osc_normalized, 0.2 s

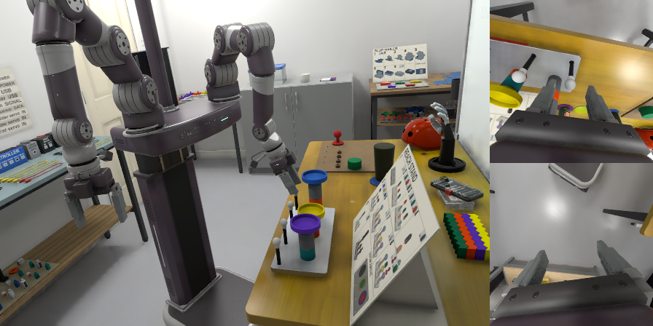R 174 -445 982, 0 -1 -100, 78 62 0, 94. L 381 117 849, 35 15 -93, -34 94 2, 58. Base. Camera 930 -759 1364, -61 70 -37, 78 61 -13

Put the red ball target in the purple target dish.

[0.000, 0.000, 0.000, 0.000, 0.000, 0.000, -1.00, -0.045, 0.109, 0.185, -0.031, -0.008, -0.008, -0.37, 0.000, 0.000, 0.000]
